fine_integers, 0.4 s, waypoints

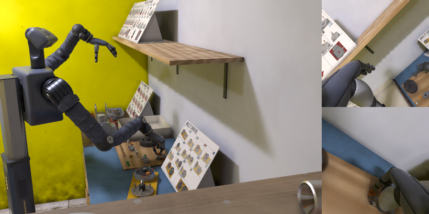R 630 -233 828, -1 0 -100, 87 -50 -1, 4, tips 15 32 125, 16 58 126, 6 44 69, -10 40 61, -21 39 55. L 469 71 1373, 25 -6 -97, -85 46 -24, 96, tips 15 12 123, 21 -106 124, 4 -106 125, -13 -107 122, -28 -104 102. Camera -460 -1789 1609, 56 79 -26, 81 -58 -1
62980,-23281,82773,-27185,-15686,78,402,1486,3228,12461,1562,5849,12605,623,4411,6889,-952,3997,6064,-2075,3947,5486,46937,7111,137296,-15198,25229,-2620,9600,1508,1199,12309,2108,-10571,12422,399,-10625,12528,-1253,-10685,12156,-2815,-10441,10220

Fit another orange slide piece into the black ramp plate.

61904,-24390,86493,-26550,-16585,136,0,1579,4252,12197,1671,4840,12289,626,4419,6482,-949,4086,5785,-2068,3950,5328,46944,7092,137294,-15198,25229,-2619,9600,1508,1199,12309,2108,-10571,12422,399,-10625,12528,-1253,-10685,12157,-2815,-10441,10220
